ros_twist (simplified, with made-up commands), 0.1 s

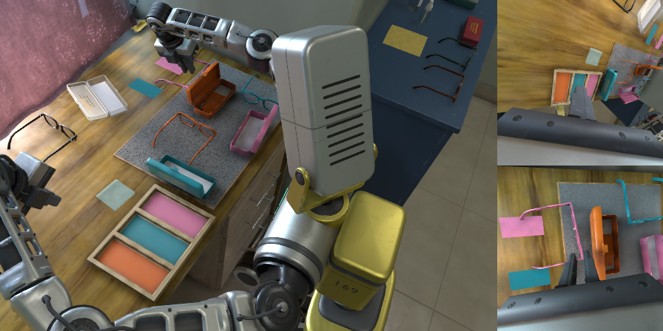R 559 -400 102, -21 -30 -93, -97 -5 24, 13. L 505 209 237, -4 -43 -90, -8 -90 44, 0. Base. Camera 33 500 961, 19 -59 -78, -90 -42 10

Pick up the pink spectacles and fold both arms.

right_twist: {linear: {x: -0.024, y: -0.034, z: -0.133}, angular: {x: 0.00, y: 0.00, z: 0.00}}
right_gripper: {position: 0.013}
left_twist: {linear: {x: 0.000, y: 0.000, z: 0.000}, angular: {x: 0.00, y: 0.00, z: 0.00}}
left_gripper: {position: 0.000}
cmd_vel: {linear: {x: 0.000, y: 0.000}, angular: {z: 0.00}}
